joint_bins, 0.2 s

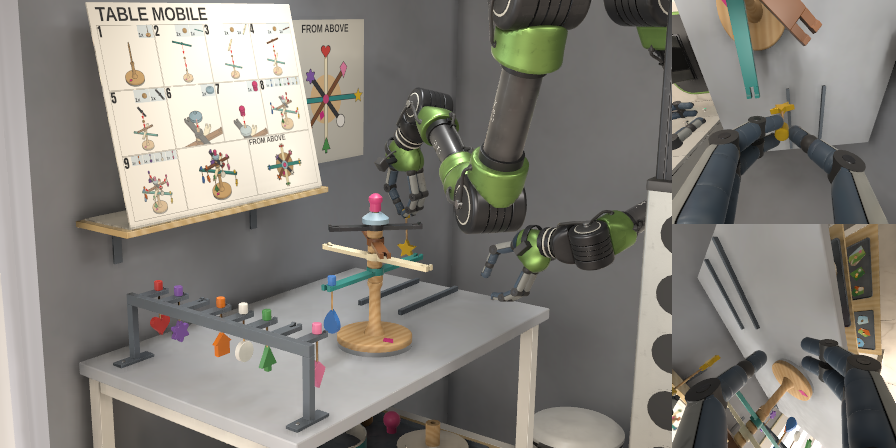R joints -66 -40 112 -88 -73 -61, 327 -141 870, 70 3 -72, -70 26 -67, 37, tips 0 -28 145, 12 27 147, -12 26 147. L joints -39 18 100 -15 -77 -152, 528 -114 1003, 4 -11 -99, 98 -18 6, 6, tips 0 13 145, 12 -9 146, -12 -11 147. Torso joints 697. Base. Camera -534 1478 1405, 60 -77 -22, -79 -62 0

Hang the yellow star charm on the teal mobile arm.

128 128 128 128 128 128 75 128 128 128 128 128 128 128 128 128 119 122 123 122 129 126 0 128 128 128 128 128 128 128 128 128 128 128 128 128
